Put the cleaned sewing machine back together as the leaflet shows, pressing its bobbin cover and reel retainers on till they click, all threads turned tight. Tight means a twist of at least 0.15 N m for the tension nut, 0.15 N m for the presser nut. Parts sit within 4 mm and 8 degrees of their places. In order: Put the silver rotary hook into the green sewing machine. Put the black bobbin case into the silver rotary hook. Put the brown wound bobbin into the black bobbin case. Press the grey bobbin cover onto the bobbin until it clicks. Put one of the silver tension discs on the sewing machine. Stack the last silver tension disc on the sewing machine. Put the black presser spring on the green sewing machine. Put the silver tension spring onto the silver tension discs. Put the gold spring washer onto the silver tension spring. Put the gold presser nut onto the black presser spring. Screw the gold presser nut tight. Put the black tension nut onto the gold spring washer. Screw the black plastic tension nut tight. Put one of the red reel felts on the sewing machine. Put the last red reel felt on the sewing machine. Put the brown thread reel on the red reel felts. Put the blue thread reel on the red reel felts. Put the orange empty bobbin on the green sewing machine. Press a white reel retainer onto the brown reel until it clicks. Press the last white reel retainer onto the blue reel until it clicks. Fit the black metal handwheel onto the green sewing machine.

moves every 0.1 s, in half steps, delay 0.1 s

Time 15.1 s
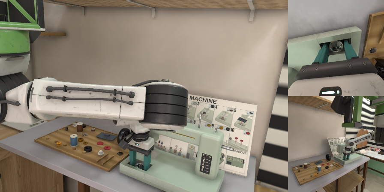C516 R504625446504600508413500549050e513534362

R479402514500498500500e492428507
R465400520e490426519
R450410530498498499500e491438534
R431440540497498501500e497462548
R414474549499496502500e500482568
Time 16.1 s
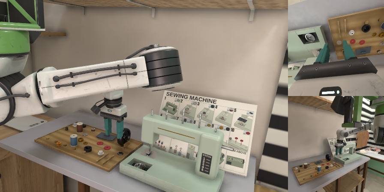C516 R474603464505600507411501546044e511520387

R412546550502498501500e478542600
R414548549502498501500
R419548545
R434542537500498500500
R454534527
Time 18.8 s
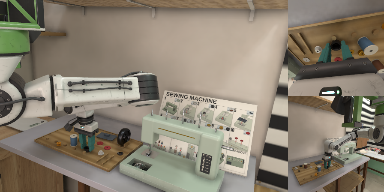C516 R445629480504600508410500544034e502542420

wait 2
R500472500
R506446497
R530438482e520448463
R559446466e526448439
R578460456500502500500e534458416
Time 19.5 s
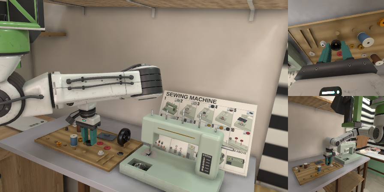C516 R449619478504600508410500544034e503535417

R586476451500504500500e530470410
R588482450e528476406
R589486448500502500500e521478407
R589486448498504499500e515476408
R587488447e509476412
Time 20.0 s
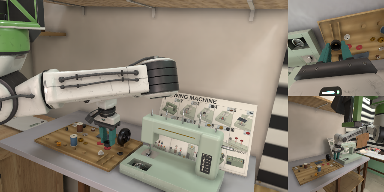C516 R472613465504600508411500546034e511527393

R589486448500504500500e503476413
R589486448e500478416
R588486450500502500500e496482423
R585486452498502499500e494484431
R569488460e494488444
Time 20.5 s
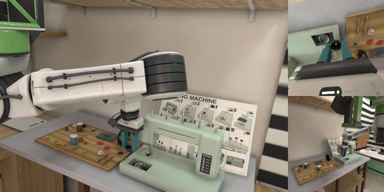C516 R495609451504600508413500548034e512521370

R549492472e495490463
R525496486e497494485
Re498496495
hold
R500498500
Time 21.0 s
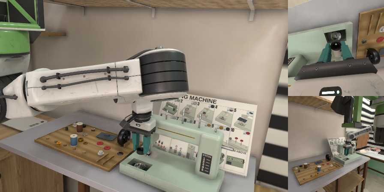C516 R504608446504600507413500549034e510519362

R500498500
hold
hold
R498530499
R498558499
R497566501
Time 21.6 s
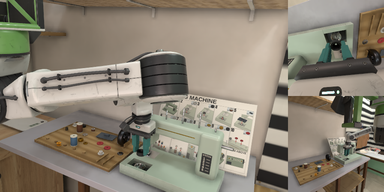C516 R504612446504600507413500549034e511520362

R498556499
R500546500503500499500e504530505
R500534500
R500518500
hold
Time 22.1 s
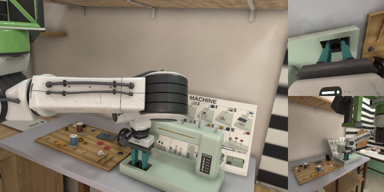C516 R504624446505600508413500549034e513530364

hold
R500498500500500500510
hold
hold
hold
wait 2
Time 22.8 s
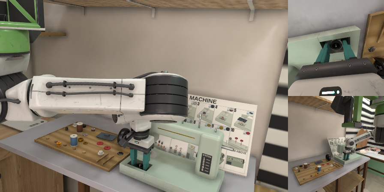C516 R504625446505600508413500549044e513531364

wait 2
R497470501500500500487
R494440506
R489416517
R479408530e491438520
R468410542e490436540
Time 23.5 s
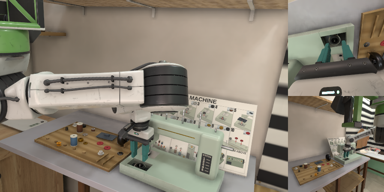C516 R503614448505600509413500549033e512524364

R457424554499502502500
R447458569
R440494581
R436514586e496514605
R436518586e489512605
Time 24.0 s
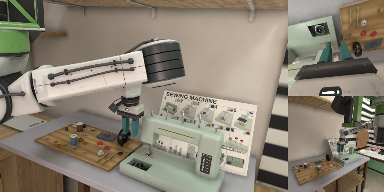C516 R491599464504600508413500550031e511516380

R434520585
R434522585
R436522586500502500500
R437522584e465522599
R437524584
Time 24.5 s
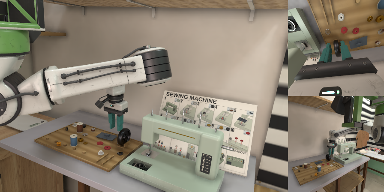C516 R474605487504600507414500550031e506522407

R437526584
R438528582
R438528582e446532584
R438530582e437528584
R437530584501502498500e430528580
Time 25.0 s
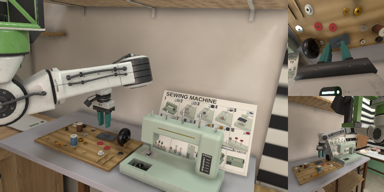C516 R457612509504600507414500551031e494530432

R438530582e425534576
R440528579
R452524565
R464516546
R482506525
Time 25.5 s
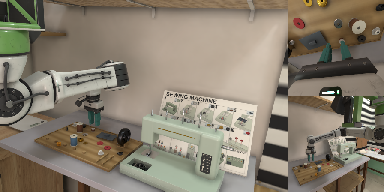C516 R441620529505600507414501551031e474539450

R494502508
hold
R500500500
hold
hold
hold
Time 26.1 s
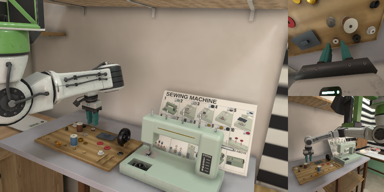C516 R439621533505600507414500551031e471541453

R501516498
R501534498e498518499
R500538500e496520500
R500528500e494512503
R502516501
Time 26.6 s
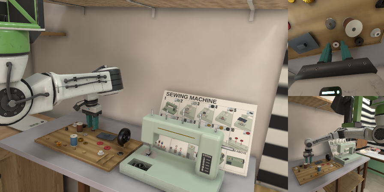C516 R439627533505600507414500551031e470544453

hold
hold
R499498497500500500479
hold
hold
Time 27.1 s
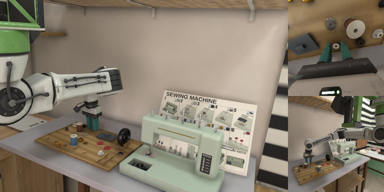C516 R439629533505600507414500551031e470545453

hold
hold
hold
hold
hold
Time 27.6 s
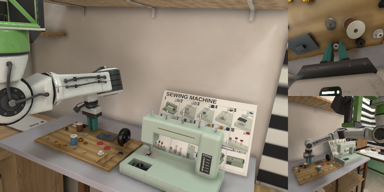C516 R439629532505600507414500551019e470544453

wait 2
R501468498
R506436492
R528428465
R548444435e571446443
R563458416e582448428
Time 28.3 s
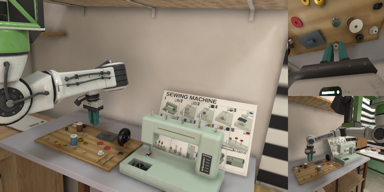C516 R443617528505600508414500551019e475539450

R567468409499498502500e583462417
R570474408e575466415
R570478408
R568478407
R568476407e554468404
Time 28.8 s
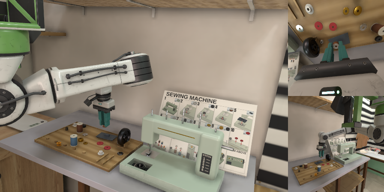C516 R461610504504600508414500551019e495528429

R568476407
R570476408
R570476408500498500500e534472395
R570476408e525468395
R567476409e518472394
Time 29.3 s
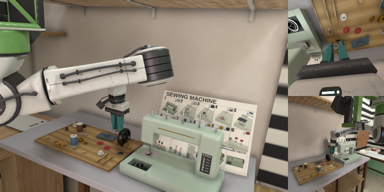C516 R479603480504600509413500550019e508520402

R569478410e512478393
R570482408e505480394
R569494410e500488398
R559528420497498501500e503510415
R549562433e505534439
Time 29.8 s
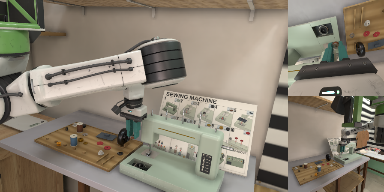C516 R497600456504600508413500550019e510515373

R535570451e506540460
R524554468
R510530485
hold
R501500498
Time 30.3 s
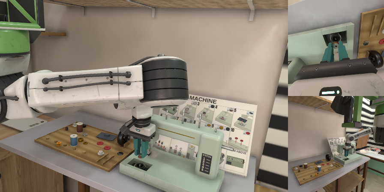C516 R504613447504600508413500549019e511523363

hold
hold
hold
hold
R498518499
R498536499
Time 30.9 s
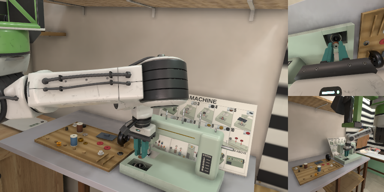C516 R504613446504600508413500549019e511523363

R500540500501500498500
R500534500
R500528500
R499524502
R500514500
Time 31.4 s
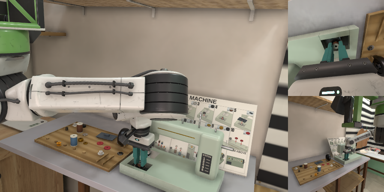C516 R504623446505600508413500549019e512530363

hold
R500500500
hold
R500500500500500500510
hold
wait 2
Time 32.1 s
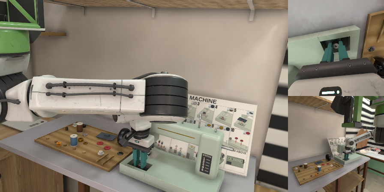C516 R504624446505600508413500549025e513531364

hold
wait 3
R499470502500500500510e497472501
R497438505e495452497
R493412512e491436504
R486406522499498502500e490434510
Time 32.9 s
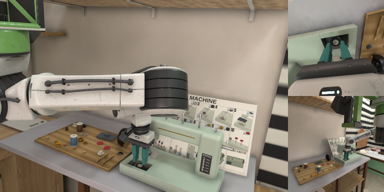C516 R504618447505600508413500549029e512526363

R475410539496494503500e491440534
R463424555496494503500e493456555
R452454572496494503500e496476580
R446482584496494503500e497498598
R442502591497494501500e495512606
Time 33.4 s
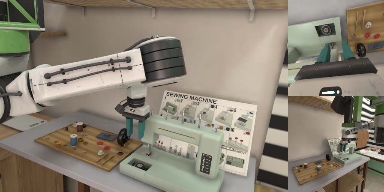C516 R496598459503600506411500545039e510513374

R442512591497494501500e491520606
R444520588497494501500e485522603
R444524588497494501500e479526602
R444526588497494501500e473530601
R444530588497494501500e468534598
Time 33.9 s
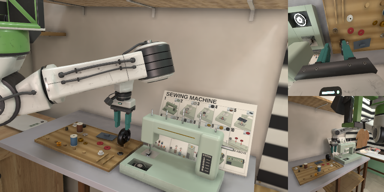C516 R481601482502600503409500541039e507518402

R445534586499494502500e463536594
R447540583499494502500e458542591
R448544581497496501500e452542585
R450546575e449540577
R460540562500498500500
